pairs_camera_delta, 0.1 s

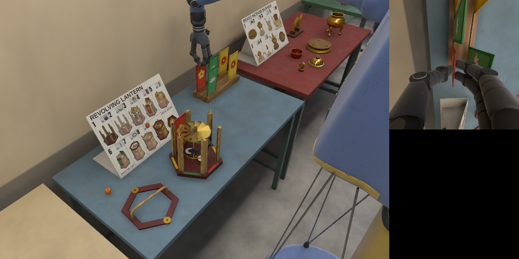R 33 -357 1771, 7 79 61, 77 34 -53, 0, tips 0 -11 176, 15 10 178, -15 10 178. Base. Camera 1078, 0 -76 -65

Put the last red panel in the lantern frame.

position x=+0 y=-7 z=-5 thumb thumb_x=+0 thumb_y=+8 thumb_z=-4 index index_x=+0 index_y=-7 index_z=-3 middle middle_x=+0 middle_y=-8 middle_z=-3 | base forward=+0 left=+0 turn_left=+0.0
